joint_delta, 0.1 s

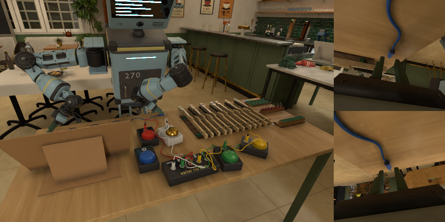R joints 99 93 -129 138 23 -97 -29, 209 -535 33, 3 -71 -70, 100 4 0, 26. L joints 106 -12 -126 118 101 -95 43, 181 107 35, -4 72 -69, -100 -5 1, 26. Torso joints 444. Base. Camera 1207 -208 602, -84 29 -47, 32 95 2

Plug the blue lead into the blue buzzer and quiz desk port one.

R485476490482495512526500 L484497483487481511499500 B500500500
